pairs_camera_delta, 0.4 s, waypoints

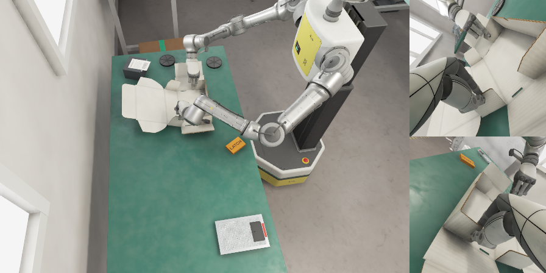R -59 -302 1674, -9 62 78, 13 78 -61, 0, tips 18 44 134, 18 57 135, 7 49 68, -11 46 60. L -127 -102 1499, -41 42 81, 11 90 -42, 0, tips 17 -44 133, 18 -56 135, 7 -48 75, -11 -43 66. Base. Camera 1296, 1 -54 -84

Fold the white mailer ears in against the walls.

R: position x=+1 y=+3 z=+6 rotation rx=+0.2 ry=+0.0 rz=+0.0 grip=+1 thumb thumb_x=+1 thumb_y=+28 thumb_z=-13 index index_x=+6 index_y=-29 index_z=-15 middle middle_x=+0 middle_y=-1 middle_z=+0 ring ring_x=+0 ring_y=-1 ring_z=+1 | L: position x=+30 y=+1 z=+10 rotation rx=-1.1 ry=-7.9 rz=+5.0 thumb thumb_x=+3 thumb_y=-27 thumb_z=-14 index index_x=+6 index_y=+28 index_z=-16 middle middle_x=+0 middle_y=+0 middle_z=-5 ring ring_x=+0 ring_y=-1 ring_z=-5 | base forward=+0 left=+0 turn_left=+0.0
